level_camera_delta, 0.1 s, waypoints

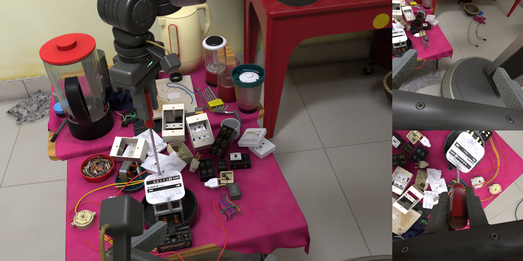R -137 518 663, 0 100 0, -46 0 -89, 23. L -19 380 250, 39 49 78, 91 -5 -42, 110. Camera 808, -6 66 75, 100 9 0

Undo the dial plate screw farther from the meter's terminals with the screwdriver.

R500500502500442500477 L500501500
